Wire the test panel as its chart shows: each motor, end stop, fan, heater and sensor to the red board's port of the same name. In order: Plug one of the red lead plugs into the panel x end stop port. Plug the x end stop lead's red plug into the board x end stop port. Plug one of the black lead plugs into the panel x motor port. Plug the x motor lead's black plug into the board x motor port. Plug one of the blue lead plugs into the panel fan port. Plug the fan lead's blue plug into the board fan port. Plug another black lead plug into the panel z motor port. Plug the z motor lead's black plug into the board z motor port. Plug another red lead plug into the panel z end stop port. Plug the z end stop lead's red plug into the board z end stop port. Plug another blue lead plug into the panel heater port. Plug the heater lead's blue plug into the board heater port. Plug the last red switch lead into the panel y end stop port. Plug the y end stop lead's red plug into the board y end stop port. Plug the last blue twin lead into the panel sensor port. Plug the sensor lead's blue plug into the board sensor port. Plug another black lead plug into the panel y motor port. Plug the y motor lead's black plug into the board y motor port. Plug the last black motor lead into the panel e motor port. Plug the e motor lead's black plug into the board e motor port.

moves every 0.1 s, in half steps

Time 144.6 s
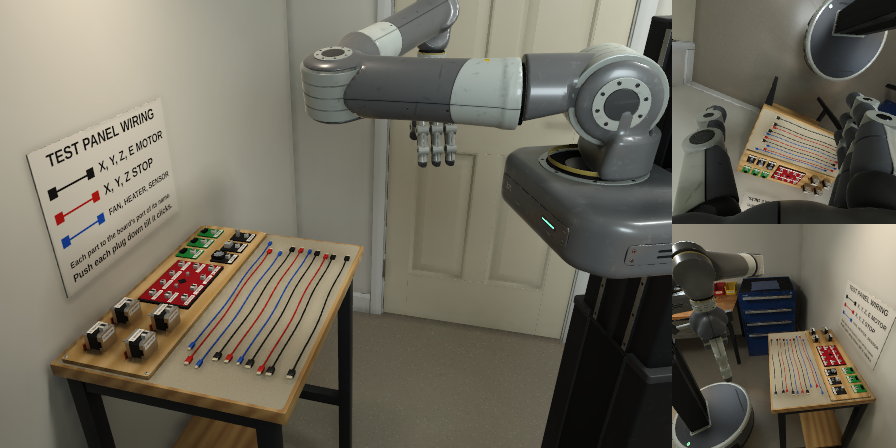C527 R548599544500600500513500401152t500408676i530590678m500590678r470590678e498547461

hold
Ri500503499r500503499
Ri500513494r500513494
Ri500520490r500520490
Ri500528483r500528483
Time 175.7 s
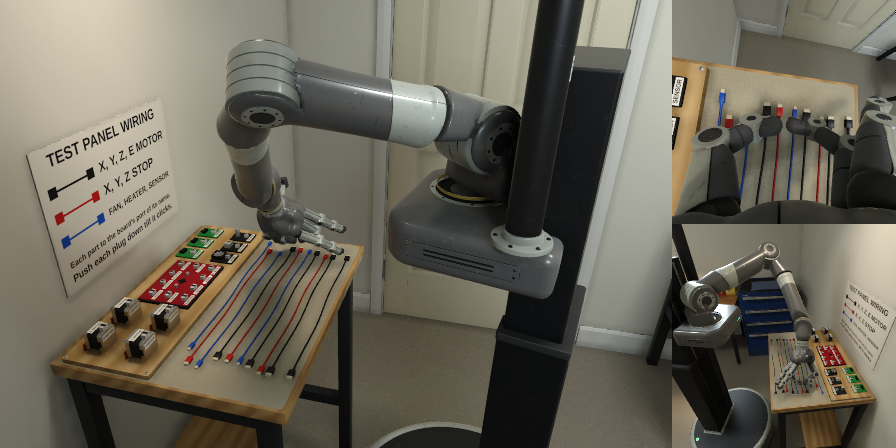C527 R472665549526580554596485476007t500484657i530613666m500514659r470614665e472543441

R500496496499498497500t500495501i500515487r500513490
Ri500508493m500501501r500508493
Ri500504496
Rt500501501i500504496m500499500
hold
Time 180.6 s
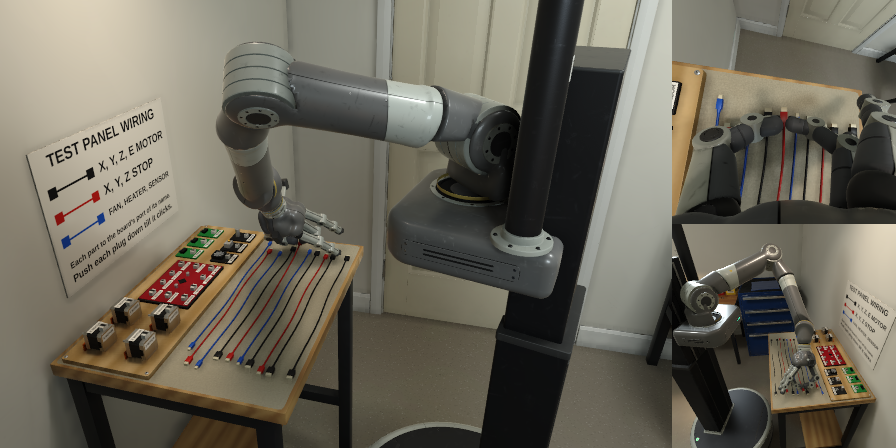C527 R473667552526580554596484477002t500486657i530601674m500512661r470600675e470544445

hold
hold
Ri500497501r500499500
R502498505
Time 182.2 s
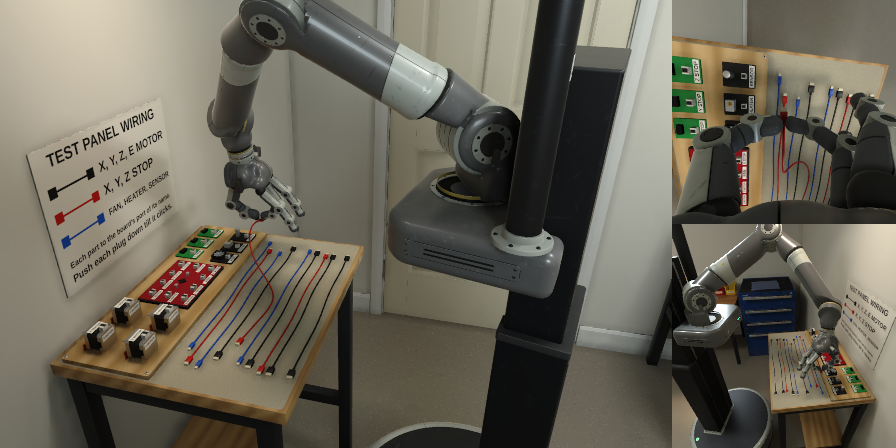C527 R447648550513598516597491478002t500486657i530595676m500512661r470595676e477519470

R417496491462504512500
R413500494464504513500
R413502494463504515500
R413502494463502515500
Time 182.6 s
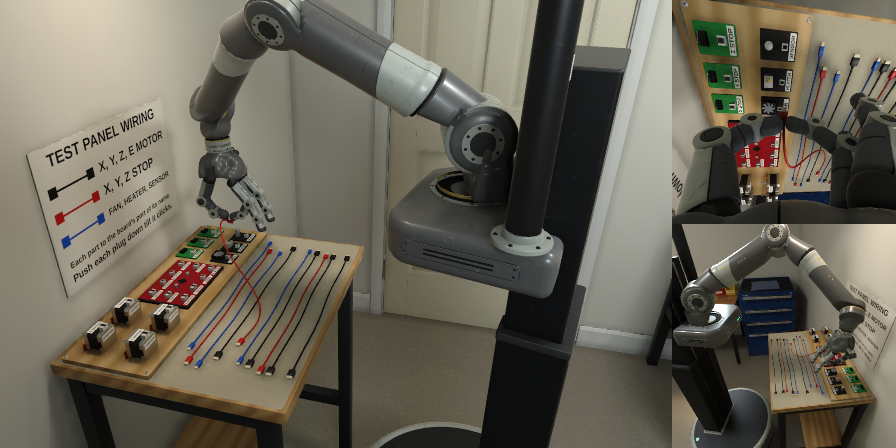C527 R428647548504599489597493477002t500486657i530595676m500512661r470595676e476522488

R414502496463504515500
R415506495463504515500
R420518493463504515500
R429534493466504514500
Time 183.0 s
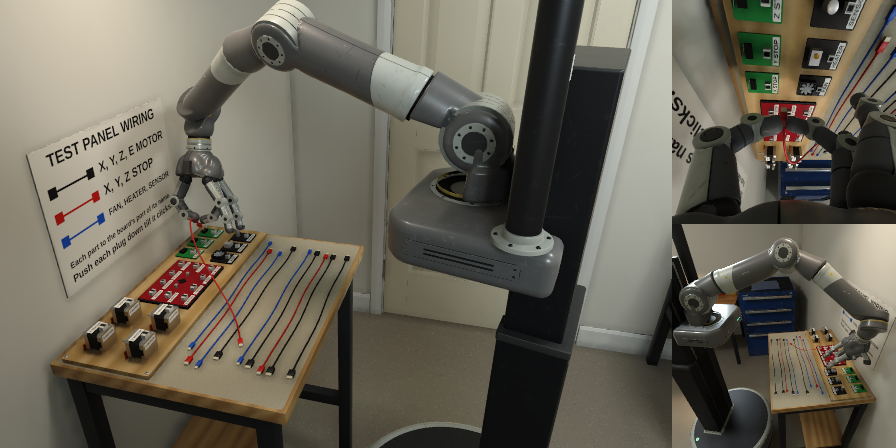C527 R410649546495593464597497476002t500486657i530595676m500512661r470595676e475535507

R454548497471504512500
R479552496479504510500
R493542496
R497528496
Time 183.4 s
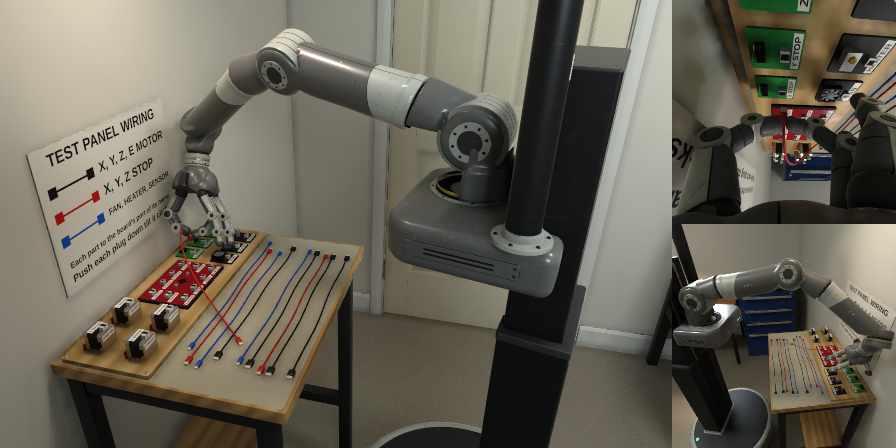C527 R405658546490588454597498475002t500486657i530595676m500512661r470595676e475548518

Rt500509495i500499501m500484490
R498504499t500506497i500498501m500489494r500499501
Rt500505497i500499501m500490494
Rr500499500
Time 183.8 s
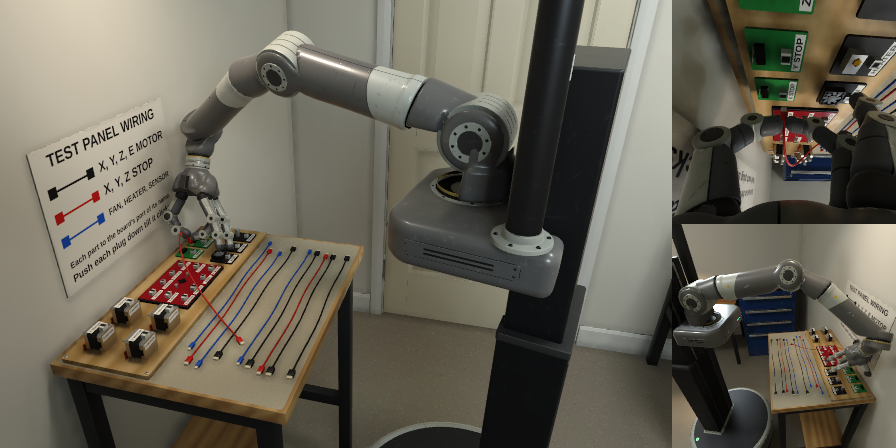C527 R405659545489588454597499475002t500486658i530594677m500512661r470594677e475549518

Ri500501500
Rr500501499
hold
R499502502
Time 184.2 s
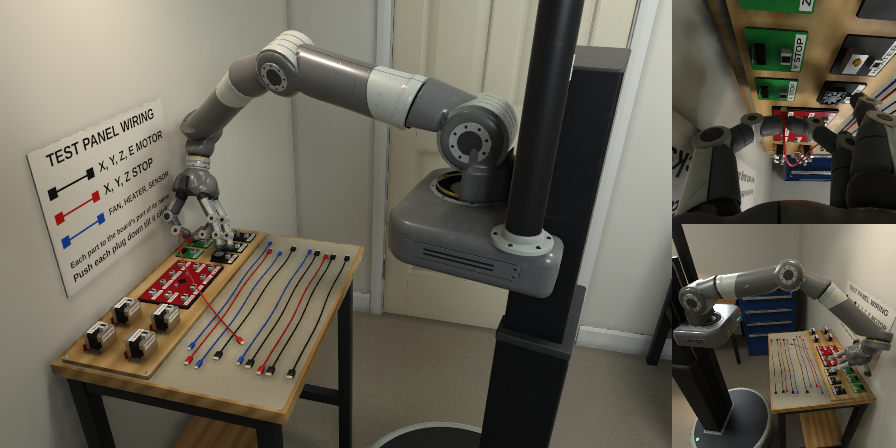C527 R405660545489588454597499475002t500486658i530595677m500512661r470594676e475549518

R498510504499504497500
R495518504499506497500
R496520503t500507496m500488493
R496516500t500508495m500485491
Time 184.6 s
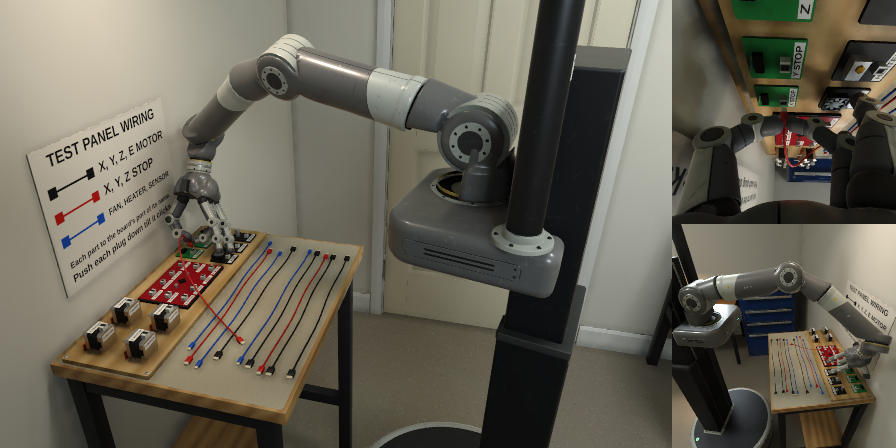C527 R405663546488588454596499472002t500487657i530595677m500512662r470594676e474551518

R496514498m500483490
R496512498t500509494m500481488
R496510498499500497500t500510493i500499500m500480486
R497508501504500497500
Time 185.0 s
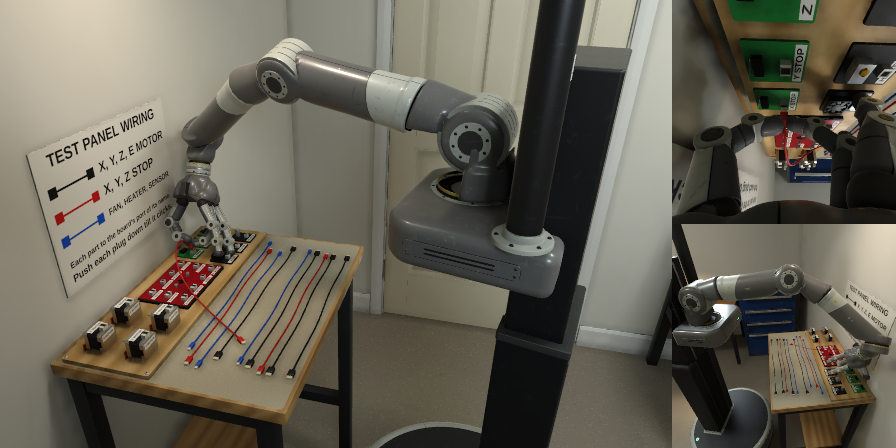C527 R405664546488588454596498472002t500488657i530597676m500513662r470594676e474553518

R500506504515500497500m500479486
R502500510528498494500
R504498513535498493500
R502500514532498494500
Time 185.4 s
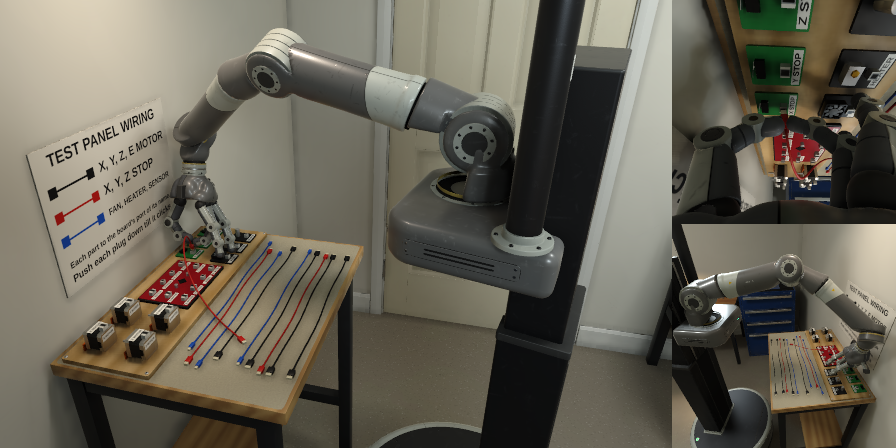C527 R405664547492596472596500472002t500488656i530595676m500513662r470594676e471547509

R501500512520498497500
hold
hold
R498504504503500499500
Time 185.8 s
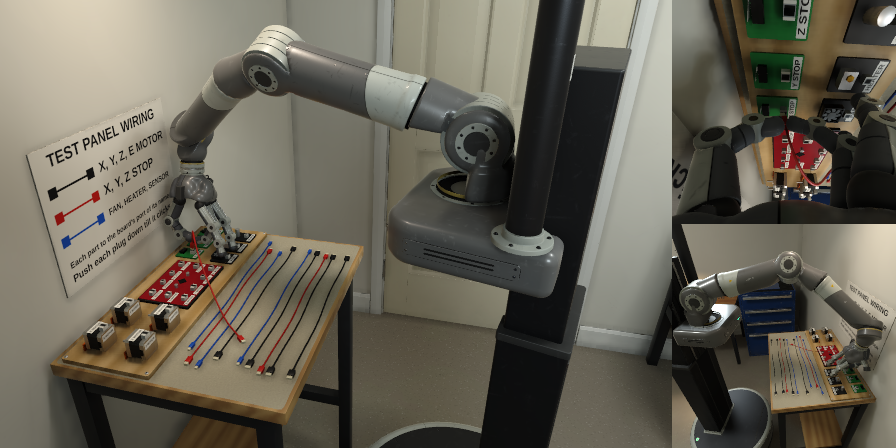C527 R406664548494597478596500473001t500489655i530595676m500513663r470594676e470546504

Rt500508496m500478485
Rt500508497
R502502501500498500500t500503501i500498501m500483488r500499500
R502502501500494500500t500500503m500489492r500499501
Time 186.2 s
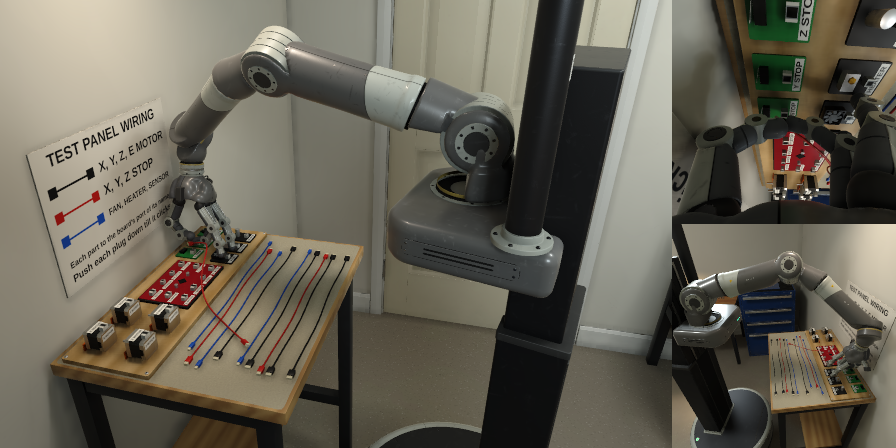C527 R405664548494597478597500474000t500492652i530595676m500511663r470594676e470546504

R499504502500492500500
R497502505500494500500t500500503m500489492
R496500507
R497500505t500501502i500501500m500487491r500501499
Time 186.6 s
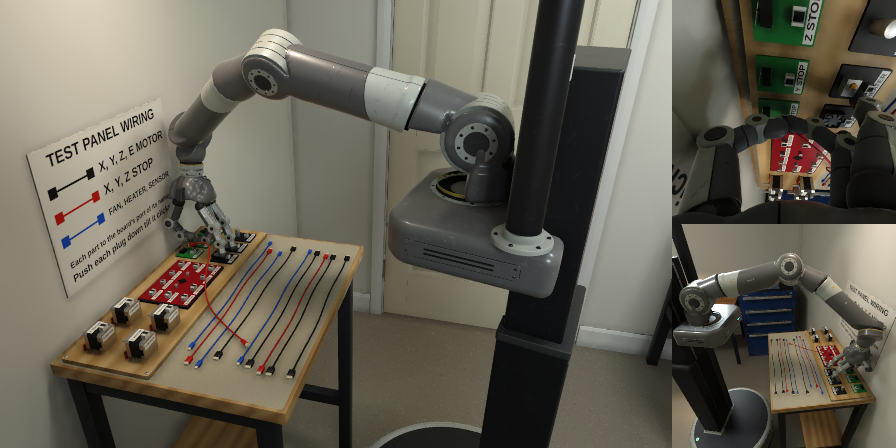C527 R405665549495597478598500478000t500493653i530594677m500512663r470593677e469547505

Rt500502501m500484489
Rt500503501m500482488
Rt500504500m500480486
Rt500505499m500478484
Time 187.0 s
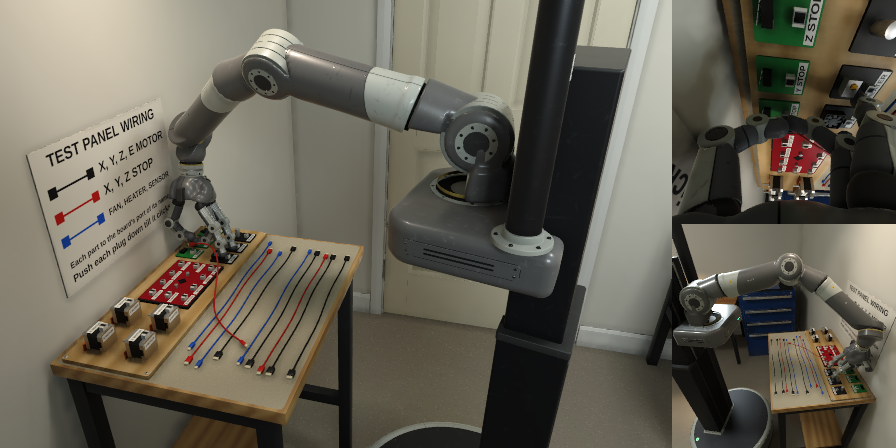C527 R405665549494597478598501478000t500493653i530595677m500512663r470594676e469547505

Rt500509496i500501499m500472478r500501500
Rt500510496m500471477r500502500
R499502502m500470477
R499506502m500469476
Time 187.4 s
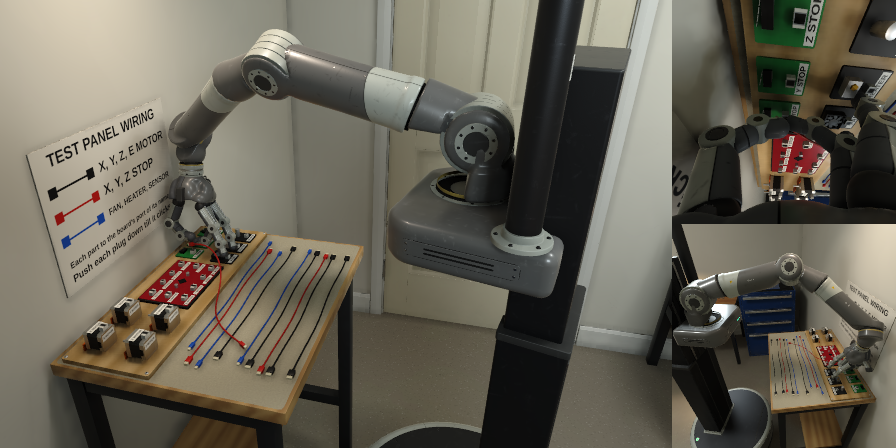C527 R405665549494597478597501478000t500494653i530596676m500512663r470597676e469547505

R500506500m500470477r500499500
R500506500t500511495i500499500m500469475
Rm500467474r500499500
Ri500498501
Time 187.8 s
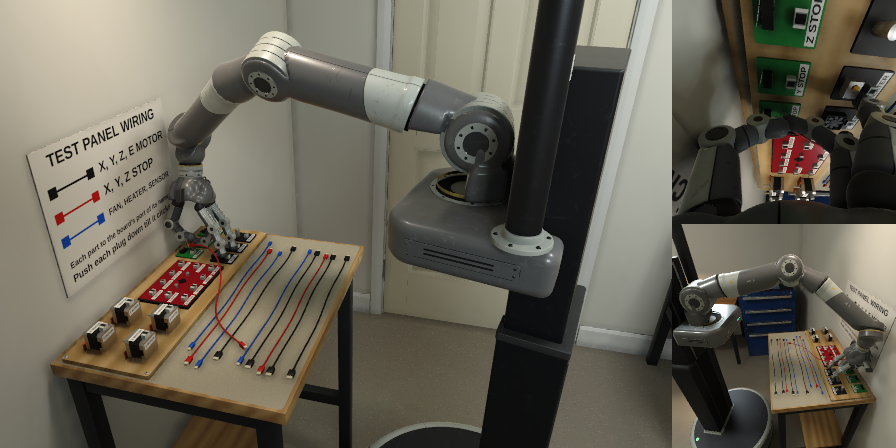C527 R405666549495597478597500478000t500494653i530597675m500512664r470595676e469548505

R502502501500500500500r500499500
Rt500512494
hold
hold
